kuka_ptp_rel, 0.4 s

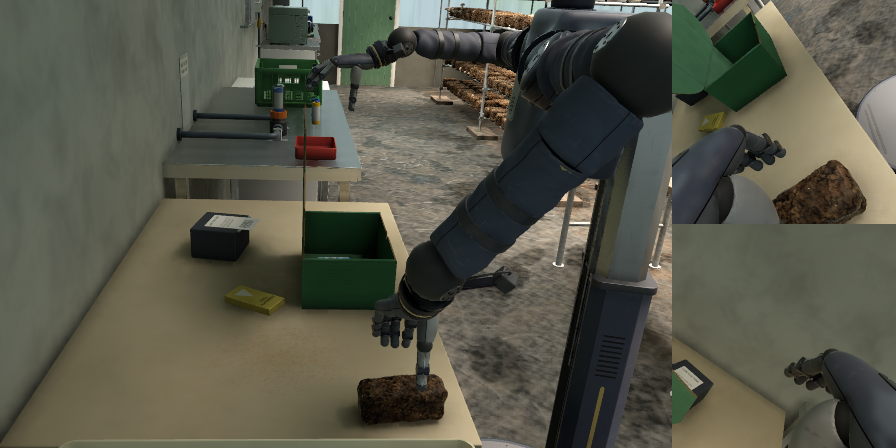R joints 49 83 -49 119 67 -33 26, 546 -316 1153, 38 19 -91, 86 29 42, 96, tips 15 -12 123, 21 106 124, 4 106 125, -13 107 122, -28 104 102. L joints 28 104 -83 116 147 -27 -111, 242 404 900, 0 0 -100, -38 93 0, 91, tips 14 7 125, 21 -100 126, 4 -100 125, -13 -100 122, -28 -100 105. Torso joints 797. Base. Camera 196 1180 1406, 20 -91 -36, -97 -23 4

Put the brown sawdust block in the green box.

R: PTP_REL {A1 0.01, A2 -0.06, A3 -0.01, A4 -0.06, A5 0.03, A6 -0.02, A7 -0.06}
L: PTP_REL {A1 -0.01, A2 -5.59, A3 -2.19, A4 -4.66, A5 0.66, A6 1.72, A7 -2.27}
L: GRIP(83.6)
L: SET_thumb({thumb_x 0.9, thumb_y -3.6, thumb_z 0.1})
L: SET_index({index_x 0.1, index_y 3.0, index_z 0.0})
L: SET_middle({middle_x 0.0, middle_y 5.2, middle_z 0.0})
L: SET_ring({ring_x 0.0, ring_y 4.2, ring_z 0.0})
L: SET_little({little_x 0.1, little_y 1.3, little_z 0.1})
